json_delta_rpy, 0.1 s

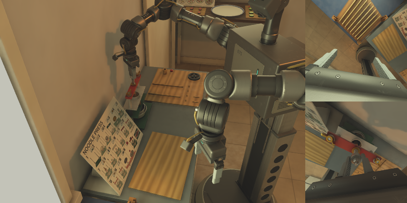R 545 -448 306, -2 -1 -100, 20 -98 1, 31. L 517 391 471, 0 0 -100, 0 -100 0, 110. Base. Camera 831 888 1168, -22 -76 -61, -95 31 -4

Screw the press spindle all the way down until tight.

{"right": {"position": {"x": -0.1, "y": 0.0, "z": -0.4}, "rotation": {"roll": 0.2, "pitch": -0.1, "yaw": -11.3}, "grip": 0.00}}
